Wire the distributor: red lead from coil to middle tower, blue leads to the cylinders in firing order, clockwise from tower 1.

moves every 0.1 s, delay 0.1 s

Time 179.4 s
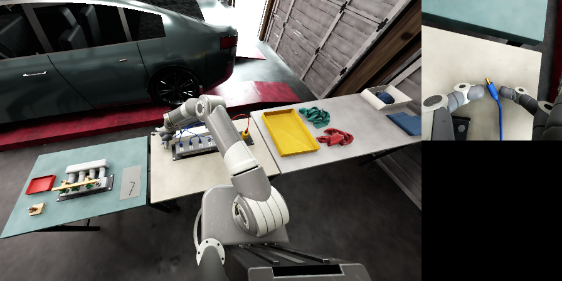C557 R408731391458590493465490593026t500475657i530625657m500524660r470625657e499604354

hold
Rt500502502m500496500
Rt500503501m500495500
hold
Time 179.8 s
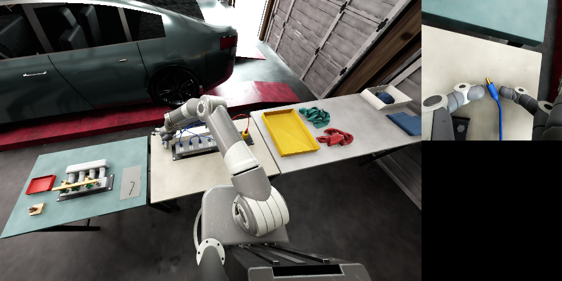C557 R408731392457590493465490593023t500476656i530625657m500522660r470625657e499604354

Rt500503501m500495500
Rm500495500
Rm500495500
Rt500498501m500499500
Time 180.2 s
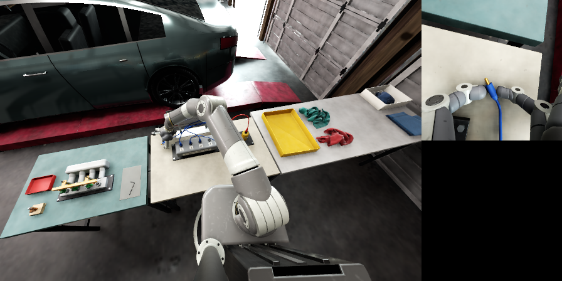C557 R408731392457590493465490593015t500478656i530625657m500517660r470625657e499604354

Rt500503499i500496503m500492496r500498502
Rt500508496i500493506m500484490r500494505
Rt500513494i500493506m500479486r500491508
Ri500492506m500484491r500492507
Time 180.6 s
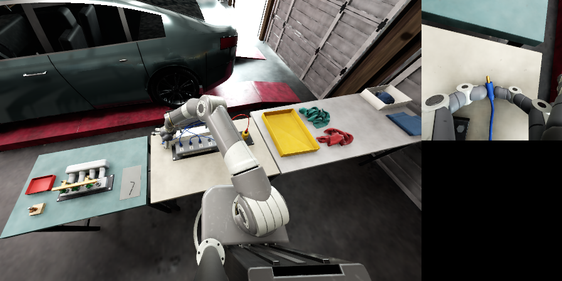C557 R408731392457590493465490593007t500480655i530620661m500510657r470621660e499604354

Rt500514494i500492506m500483491r500492506
Rt500514494i500492506m500482491r500492506
Ri500492505r500494504
Ri500492505m500481489r500498501
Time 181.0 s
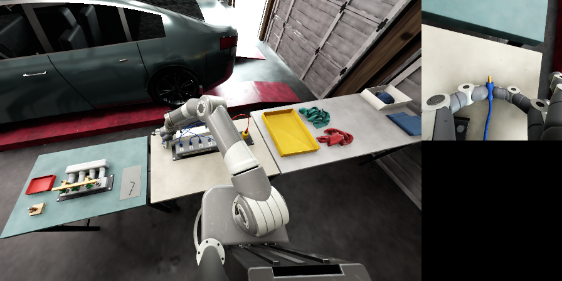C557 R408731392457590494465490593006t500482656i530611667m500511658r470609669e499604354

Rt500514493i500492505
Ri500492505
Ri500492504r500501499
hold
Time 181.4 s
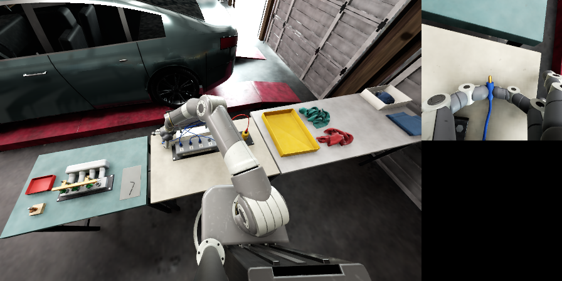C557 R408731392457590494465489593005t500482656i530602673m500511658r470606671e499604354

Ri500512493r500506496
Rr500510493
Ri500514491r500511492
Ri500513490r500512491
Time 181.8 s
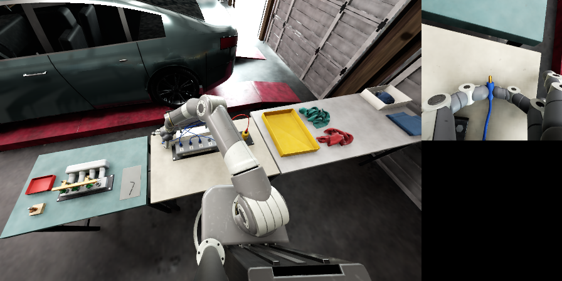C557 R408731392457590494465489593005t500482656i530610669m500511658r470611668e499604354

Ri500512490
Ri500511491r500505496
Ri500507494
hold
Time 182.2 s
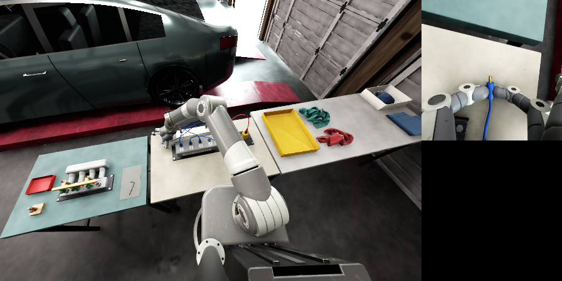C557 R408731392457590494465490593005t500482656i530623658m500511658r470619662e499604354

hold
hold
R500498499t500502501i500499501m500498500r500505496
R499491498501500501500t500508498i500496504m500489495r500502498
R499481496503498502500t500513493i500493506m500482489r500497502
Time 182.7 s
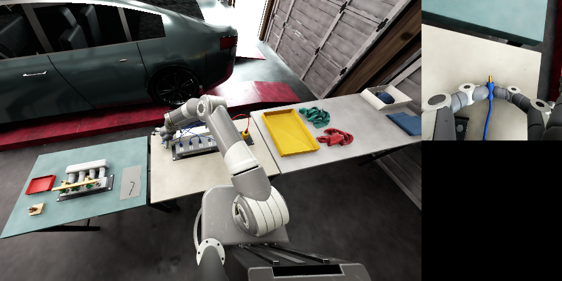C557 R408730392457590494465490593006t500482657i530625657m500511659r470621660e500602354

R500473492504496502500t500511494i500493506m500485491r500492507
R499468487508493502500t500507496i500492506m500490494r500491507
R499467482511490503500i500492506r500494504
R501467480512489504500t500508496i500492506m500488494
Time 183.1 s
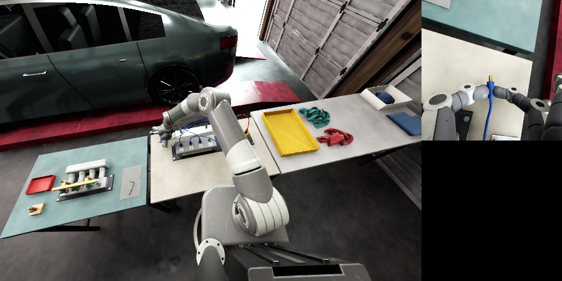C557 R408718387454589499458479588006t500483658i530616664m500512659r470612667e503588351

R505467481513489504500t500509495i500492505m500486492r500497502
R507467482514489503500t500511494i500492505m500484491r500495503
R510468483515489503500t500512493i500492505m500482489
R517469486515489503500t500514492i500492505m500480487
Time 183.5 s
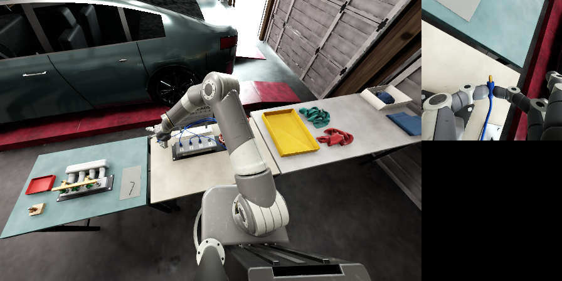C557 R410703379449585510446459573005t500483658i530607670m500512659r470607671e508570344

R525470489515490503500t500515491i500492505m500478485r500497502
R528471491516490502500i500494503r500497501
R529471492517490501500t500516490m500477485
R530472492517490501500t500515491
